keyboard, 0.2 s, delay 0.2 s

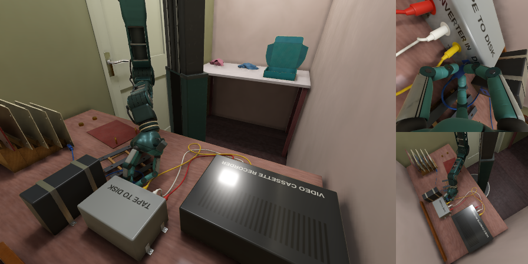R -186 393 365, -31 66 -68, -93 -35 9, 15, tips 0 -16 151, 11 6 150, -15 9 152. Base. Camera 438, 0 52 85, 100 -1 0

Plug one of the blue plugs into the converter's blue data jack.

> r1 k2 j1 x15
